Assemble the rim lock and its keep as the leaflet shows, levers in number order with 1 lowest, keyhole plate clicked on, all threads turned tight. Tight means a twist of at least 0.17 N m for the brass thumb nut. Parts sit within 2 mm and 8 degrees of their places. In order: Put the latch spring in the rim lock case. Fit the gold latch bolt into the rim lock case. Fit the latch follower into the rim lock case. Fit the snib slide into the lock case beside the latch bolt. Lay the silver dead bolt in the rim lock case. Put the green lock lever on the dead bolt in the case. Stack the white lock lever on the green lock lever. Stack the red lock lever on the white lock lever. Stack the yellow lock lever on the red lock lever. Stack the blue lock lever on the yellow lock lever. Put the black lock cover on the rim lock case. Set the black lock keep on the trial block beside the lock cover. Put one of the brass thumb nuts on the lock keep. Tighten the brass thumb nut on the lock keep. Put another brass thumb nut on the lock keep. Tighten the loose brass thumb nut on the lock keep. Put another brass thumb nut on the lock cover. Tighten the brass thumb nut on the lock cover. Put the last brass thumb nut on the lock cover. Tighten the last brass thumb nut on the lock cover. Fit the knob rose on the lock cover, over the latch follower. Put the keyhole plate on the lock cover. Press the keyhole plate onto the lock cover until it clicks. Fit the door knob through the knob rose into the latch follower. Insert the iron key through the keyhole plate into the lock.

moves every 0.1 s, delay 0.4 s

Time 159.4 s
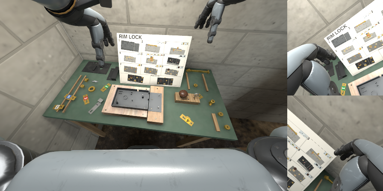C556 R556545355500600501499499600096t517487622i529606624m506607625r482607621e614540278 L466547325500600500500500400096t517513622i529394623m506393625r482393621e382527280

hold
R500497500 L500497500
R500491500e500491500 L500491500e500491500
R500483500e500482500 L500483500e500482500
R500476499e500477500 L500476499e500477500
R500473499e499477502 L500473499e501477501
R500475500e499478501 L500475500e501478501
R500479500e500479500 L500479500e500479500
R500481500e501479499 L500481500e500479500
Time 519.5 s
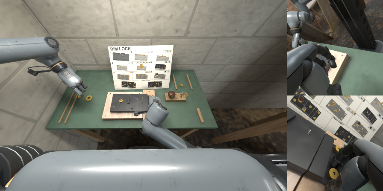C556 R510636316500600505513495599026t516526623i525568625m506568625r487541563e575619238 L408611330500600500418500557021t517479607i526428609m506457574r487460566e378523269

hold
hold
hold
Rt500502500i500498500m500498500
Rt500505500i500496500m500495500
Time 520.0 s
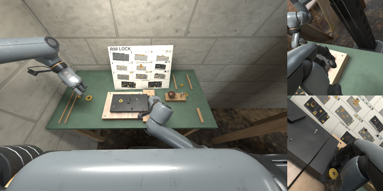C556 R509636316501600505496496600025t516526623i525567624m506567625r487540566e579617239 L408611329500600500418500557021t517479607i526428609m506457574r487460566e378523269

Ri500496500m500495500
Rt500499500i500495500m500495500
Rt501501500i500499500m500499500
Rt502516496i499493498m500494497r500500499
Rt504533487i499486494m500487493r500500497
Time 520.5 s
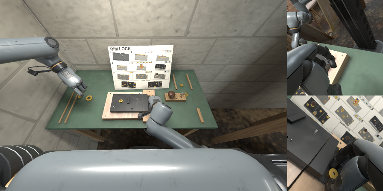C556 R509635316501600505496495600022t516527624i525566625m506565625r487540567e580617238 L408611330500600500418500557021t517479607i526428609m506457574r487460566e378523269

Rt506543478i498479491m500481490
Rr500500497
R500500501500505500500m500481490r500500497
R500500501500511500500i498478491r500500497
R500500501500513500500r500500497e486505502
R500500501500514500500
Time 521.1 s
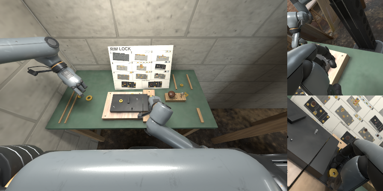C556 R509636316501600504496496600015t517531623i525563624m506561624r487540564e580617239 L408611330500600500418500557021t517479607i526428609m506457574r487460566e378523270

R501500501500514500500i498479492m500480490r500501497
R501499501500514500500
R501500501500514500500
R502500501500514500500t512540479i498481492m500479489r500501499
R502500500500511499500
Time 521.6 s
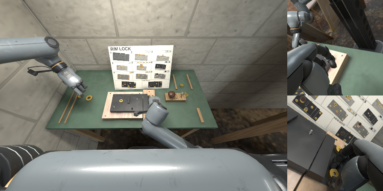C556 R509636316501600504514496599015t514531623i525562624m506562624r487540560e574619239 L408611330500600500418500557021t517479607i526428609m506457574r487460566e378523270

R502500500500507499500
R502500500500506500500
R501500500500500500500t515541479r500501499
hold
hold
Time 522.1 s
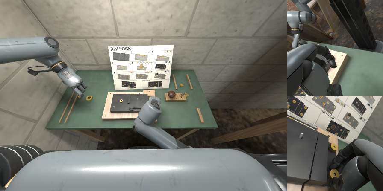C556 R509635316502600504537495593014t510531622i525561624m506563624r487542557e565621238 L408611330500600500418500557021t517479607i526428609m506457574r487460566e378523269

Rt516541478
hold
Rt515536483i499484494m500481491
Rt506516496i499493498m500492497
Rt499500500i500500499m500501500
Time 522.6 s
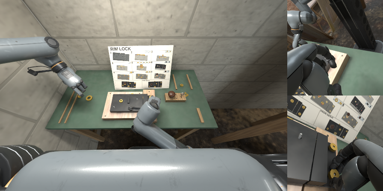C556 R509635316502600504538495592014t510531623i525560624m506563624r486543556e564621239 L408611330500600500418500557021t517479607i526428609m506457574r487460566e378523269

Rt499499500i500501500
Rt500499500i500502500m500501500
Rt501499499i500502500m500502500
Rt501496500i500504500m500504500r500500501
Rt504494500i501507500m500505500r500499505
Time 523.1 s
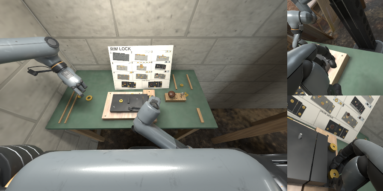C556 R509635316502600504538495592017t510529623i525561624m506564625r486543556e565621239 L408611329500600500418500557021t517479607i526428609m506457574r487460566e378523269

Rt505496501m500503500r500497506
Rt505499501i500502501r500498507
R500498500r500499505
R500485500t502502500i500499500r500500504
R500468500t501501500
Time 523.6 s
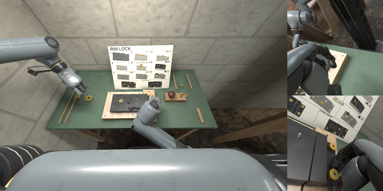C556 R509636316502600504538495592027t511525623i525567624m506568625r487542558e564621239 L408611330500600500418500557021t517479607i526428609m506457574r487460566e378523269

R508467507500496500500
R519477517500490500500
R531490527499486500500
R540497533499485500500e533492505
R543500535500484500500e536490503
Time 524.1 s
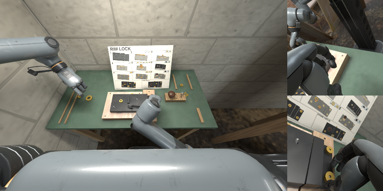C556 R509629316502600504538495592029t516524624i526569625m506569625r487540566e562622241 L408611330500600500418500557021t517479607i526428609m506457574r487460566e378523269

R542502535501483501500e533489502
R541504536500483501500
R542504536500484500500
R543503536500484500500
R543503536500484500500
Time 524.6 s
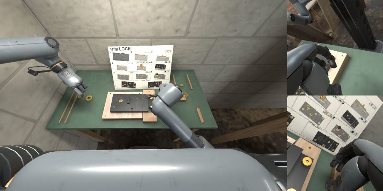C556 R526623330501600503514497599029t517524624i526569625m506569625r487540567e574619245 L408611329500600500418500557021t517479607i526428609m506457574r487460566e378523269

R543503536501484500500
R542503536501484500500
R541505535500484500500
R540507533500484500500
R533513527500486500500
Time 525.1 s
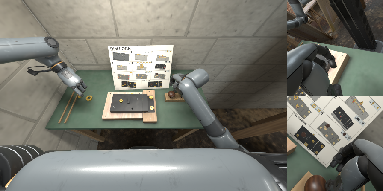C556 R546625348500600502485498599029t517524624i526569625m506569625r487540567e589611250 L408611330500600500418500557021t517479607i526428609m506457574r487460566e378523269

R523518519500489500500
R512514510501494500500
R504505503501498500500
hold
hold
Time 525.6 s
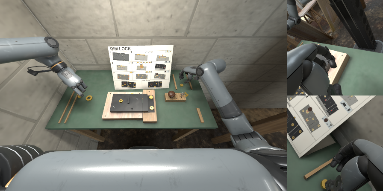C556 R569629368499600501453498588029t517524624i526569625m506569625r487540567e598602261 L408611329500600500418500557021t517479607i526428609m506457574r487460566e378523269

hold
hold
R498512499t500498500i500502500m500502500
R497524498500499499500
R498528499
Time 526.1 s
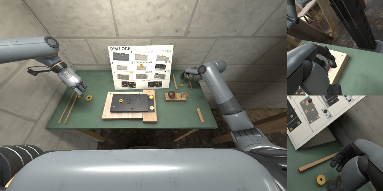C556 R573633370499600502448498586029t517524624i526569625m506569625r487540567e598600263 L408611330500600500418500557021t517479607i526428609m506457574r487460566e378523269

R499525500
R500520500
R500514500
R500507499
hold
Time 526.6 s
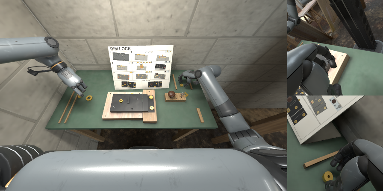C556 R572642370499600502447498585032t517522624i526571625m506571625r487540567e596602262 L408611330500600500418500557021t517479607i526428609m506457574r487460566e378523269

hold
Rt501500500
Rt501503500i500497500m500497500
Rt501505500i500495500m500494500
hold
Rt500505500i500495500m500494500
Rt500505500i500495500m500494500
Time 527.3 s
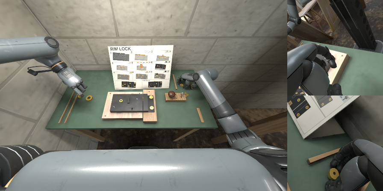C556 R572647370500600502447498585032t516523624i526571625m506571625r487540567e595604262 L408611330500600500418500557021t517479607i526428609m506457574r487460566e378523270

Rt500506500i500495500m500494500
Rt500507500i500495500m500494500
Rt501502499i500497500m500499499
Rt501508498i500498499m500497498
Rt501513496i500496498m500495497r500500497
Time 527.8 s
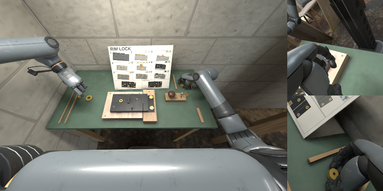C556 R572647370500600502447498585022t516525624i525564625m506563625r487540567e595604262 L408611330500600500418500557021t517479607i526428609m506457574r487460566e378523270

Rt502518496i500495498m500494498
Rt501516496i500494498r500500497
Rm500494497r500500497
Rm500493497r500500497
Rr500500497
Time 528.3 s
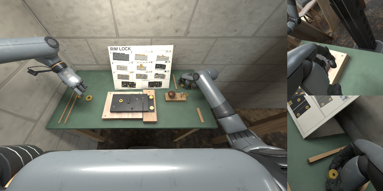C556 R572647370500600502447498585018t516527624i525561625m506560625r487540566e595604262 L408611330500600500418500557021t517479607i526428609m506457574r487460566e378523270

hold
R500497500r500501497
R499492500
R500489500500500500500
R498489499500499500500r500501498
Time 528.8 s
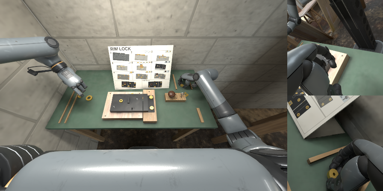C556 R572647370500600502447498585017t516528624i525562624m506560625r487540561e595604262 L408611330500600500418500557021t517479607i526428609m506457574r487460566e378523270

R489485495500495500500
R477480490500490500500
R465482484500487500500
R457486480500485500500
R453489478499484500500
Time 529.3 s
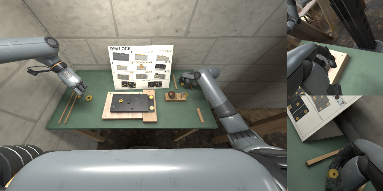C556 R571643370500600501447499585017t516528624i525562624m506560625r487542557e596603262 L408611329500600500418500557021t517479607i526428609m506457574r487460566e378523269

R453490478499484500500
R453491478500484500500
R452491478500484501500
R452491478499484501500e489504509
R453491478499484500500
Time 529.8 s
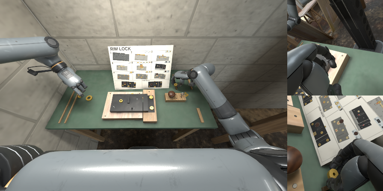C556 R552634361500600501428499569017t516528624i525562624m506560625r486542556e597603262 L408611330500600500418500557021t517479607i526428609m506457574r487460566e378523269

R453491478500484500500
R452491478500484501500
R452491477499484501500
R452491477499484500500
R453491478500484500500
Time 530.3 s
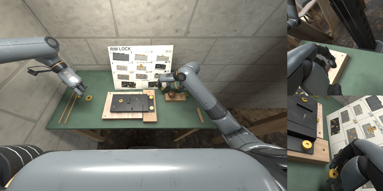C556 R526630349499600501410499545017t516528624i525562624m506560625r486542556e592604266 L408611330500600500418500557021t517479607i526428609m506457574r487460566e378523269

R454493478500484501500
R457501480500485501500
R464508483500487500500e478504510
R479507490500493500500
R494504497
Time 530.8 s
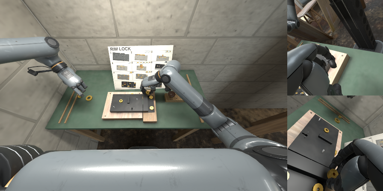C556 R500625337499600500401499515017t516528624i525562624m506560625r486542556e584604275 L408611329500600500418500557021t517479607i526428609m506457574r487460566e378523269

R501502500500500501500
hold
hold
hold
R501501500
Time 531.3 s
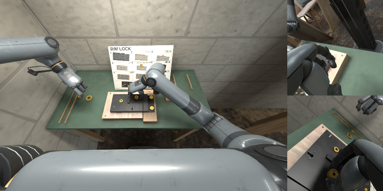C556 R485627329499600500400499497017t516528624i525562624m506560625r486542556e576606280 L408611329500600500418500557021t517479607i526428609m506457574r487460566e378523269

R502501500501500499500
hold
hold
R500500500
hold
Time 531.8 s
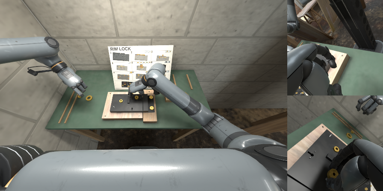C556 R486627330498600500400499497017t516528624i525562624m506560625r486542556e576606279 L408611329500600500418500557021t517479607i526428609m506457574r487460566e378523269

hold
R500501500500501501500
R501502500
R501503500
R500503500
R500504500
R500505500
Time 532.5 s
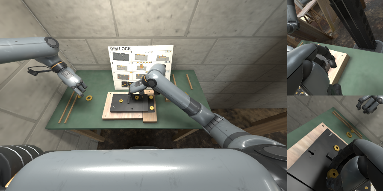C556 R486628330499600501400499498017t516528624i525562624m506560625r486542556e576606279 L408611329500600500418500557021t517479607i526428609m506457574r487460566e378523269

R501505500
R501504500
hold
hold
Rt501507499i500496499m500496499
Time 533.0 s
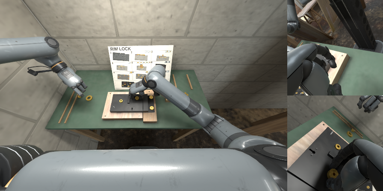C556 R486630330498600501400498498017t516528624i525562624m506560625r486542556e576606278 L408611329500600500418500557021t517479607i526428609m506457574r487460566e378523269

Rt501500500i500500501m500499500
Rt500499500i500501500m500501500
Rt500499500i500502500m500502500
Rt500498500m500502500
Rt500497500i500503500m500503500
Ri500503500m500503500
Rt500499500
Rt500501500m500504500r500499504
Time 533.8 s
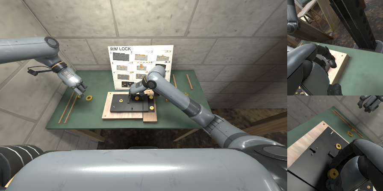C556 R486630330498600501400498498020t516526624i525564625m506562625r486542556e576606278 L408611330500600500418500557021t517479607i526428609m506457574r487460566e378523270

Ri500501500r500499505
R500500500499500501500r500499505
R501501500499500503500r500499506
R498501504r500499505
R491501512
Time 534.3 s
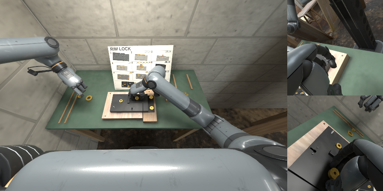C556 R486631330499600501400499498027t516524624i525567625m506567625r487541558e576606278 L408611330500600500418500557021t517479607i526428609m506457574r487460566e378523269

R488501505
R493501483
R505501474t501504499m500499499
R519501481t505508499
R521501501t505508499 L500499498
